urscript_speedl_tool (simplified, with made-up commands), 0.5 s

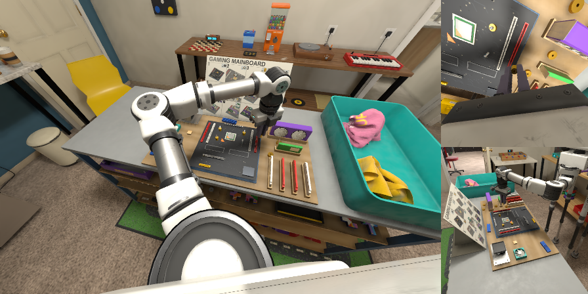R 170 442 435, 1 100 0, 93 -1 37, 12. Base. Camera 1369, 0 77 63, 100 0 0

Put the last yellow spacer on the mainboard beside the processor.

speedl(in_tool([0.057, -0.109, 0.038, -0.01, 0.00, -0.43]), a=5)
rq_move(255)
set_base([0.000, 0.000, 0.000])
